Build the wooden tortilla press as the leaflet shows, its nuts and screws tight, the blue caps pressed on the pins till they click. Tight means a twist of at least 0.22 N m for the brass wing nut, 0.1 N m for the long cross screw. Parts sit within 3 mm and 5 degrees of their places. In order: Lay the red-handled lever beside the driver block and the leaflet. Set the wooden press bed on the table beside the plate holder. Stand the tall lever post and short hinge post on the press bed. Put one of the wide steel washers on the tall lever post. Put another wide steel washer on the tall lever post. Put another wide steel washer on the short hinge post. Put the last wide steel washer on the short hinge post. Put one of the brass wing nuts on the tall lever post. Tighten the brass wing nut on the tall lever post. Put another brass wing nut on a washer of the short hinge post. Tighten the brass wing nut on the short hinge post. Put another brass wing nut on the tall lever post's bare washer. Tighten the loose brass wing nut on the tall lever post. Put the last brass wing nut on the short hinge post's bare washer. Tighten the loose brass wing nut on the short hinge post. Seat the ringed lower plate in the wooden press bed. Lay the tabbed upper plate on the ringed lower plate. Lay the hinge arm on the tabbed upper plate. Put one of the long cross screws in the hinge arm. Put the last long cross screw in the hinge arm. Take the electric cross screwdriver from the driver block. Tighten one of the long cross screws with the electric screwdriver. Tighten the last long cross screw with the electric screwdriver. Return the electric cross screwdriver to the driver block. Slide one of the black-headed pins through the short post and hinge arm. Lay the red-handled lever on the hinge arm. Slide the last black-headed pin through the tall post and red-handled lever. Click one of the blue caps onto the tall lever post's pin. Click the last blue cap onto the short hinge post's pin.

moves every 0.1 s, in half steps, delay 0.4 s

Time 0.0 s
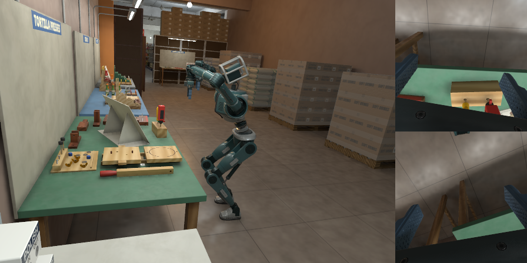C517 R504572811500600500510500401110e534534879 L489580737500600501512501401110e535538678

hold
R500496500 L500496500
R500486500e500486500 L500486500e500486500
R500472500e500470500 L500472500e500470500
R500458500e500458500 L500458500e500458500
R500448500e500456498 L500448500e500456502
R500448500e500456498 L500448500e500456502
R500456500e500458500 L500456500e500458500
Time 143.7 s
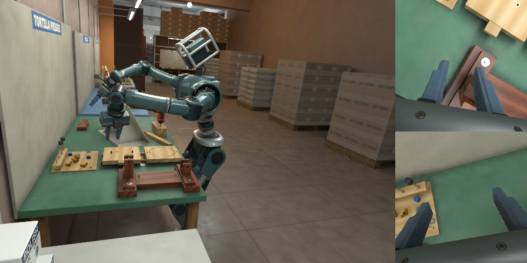C517 R348583621437576483474500597082e408529700 L413596514481594528581499558033e496554512

L435500583501472502500e444496527
L436500585501472502500
L438500588501472502500
L440500586501474502500
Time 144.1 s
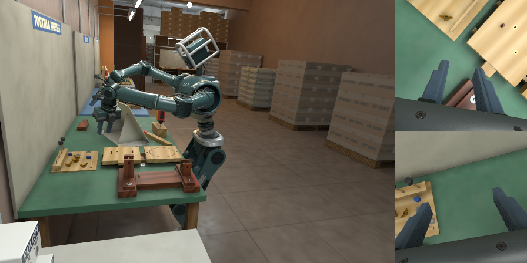C517 R348583621437576483474500597082e408529700 L397596531475594523567500574033e485553516

L443502585501476502500
L447510584503476503500
L456528576503478503500
L463550568501482502500
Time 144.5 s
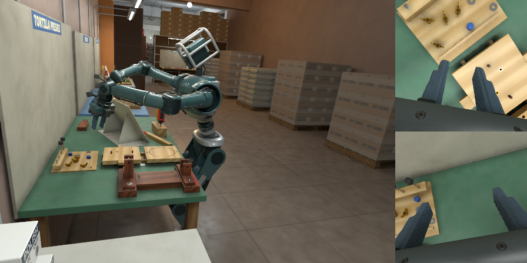C517 R348583621437576483474500597082e408529700 L383596550470594517550501587033e472553523

L467570559501486502500
L472584552501486502500
L473590546501488502500
L475588542501490502500
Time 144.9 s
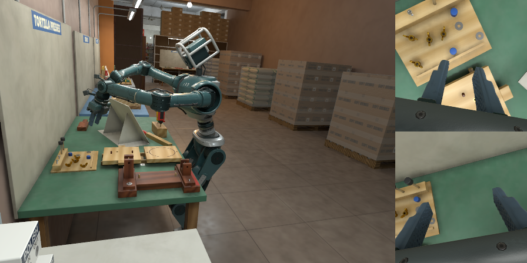C517 R348583621437576483474500597082e408529700 L372599567465593512534500594033e460553533

L474586536501492502500
L475578526501494502500
L479556513
L486536506
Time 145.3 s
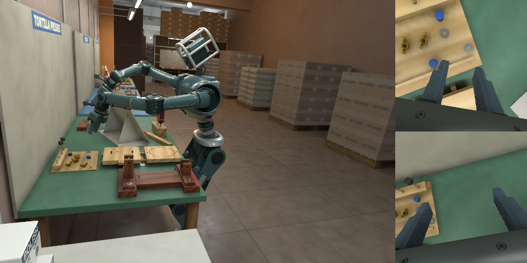C517 R348583621437576483474500597082e408529700 L365616579463592509524500597033e453560542

L493516502
hold
hold
L496508501
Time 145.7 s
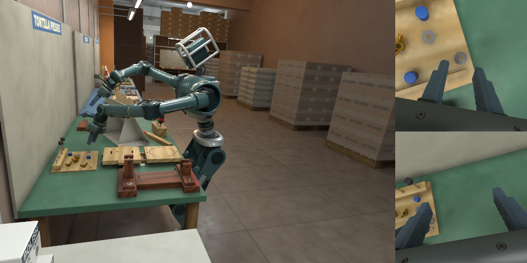C517 R348583621437576483474500597082e408529700 L360632585462592508520499598033e449569550

L491520501
L486536506498500499500
L482544505
L484538505
